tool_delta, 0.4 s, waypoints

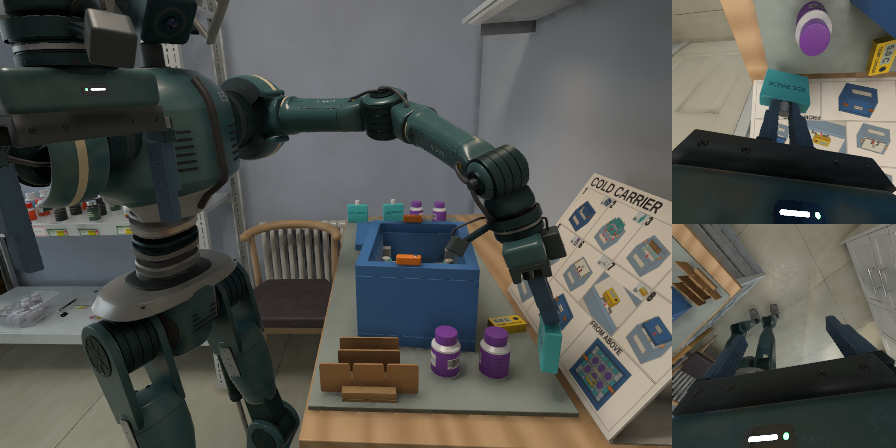R -191 96 316, 0 100 0, -49 0 -87, 110. L 283 305 506, 35 92 -15, 38 0 92, 15. Base. Camera 445, -2 31 95, 100 5 0

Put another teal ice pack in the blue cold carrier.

R500500500 L497514399509501522485 B500500500
